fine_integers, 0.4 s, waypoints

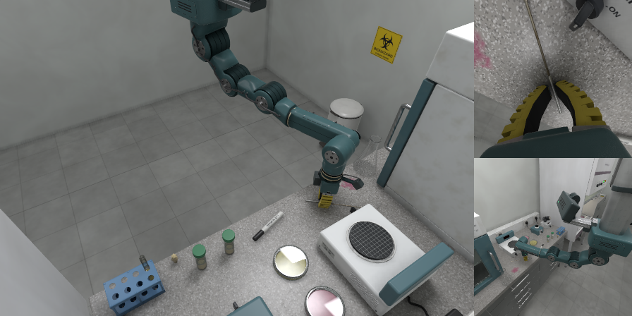R 572 -12 915, 0 0 -100, 62 -79 0, 10. Base. Camera 853 -634 1739, -54 47 -70, 67 74 -2
57215,-1157,91493,29673,10260,26,1002,0,0,0

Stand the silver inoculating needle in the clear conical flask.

57261,-1245,91293,29673,10260,26,691,17,19,-1
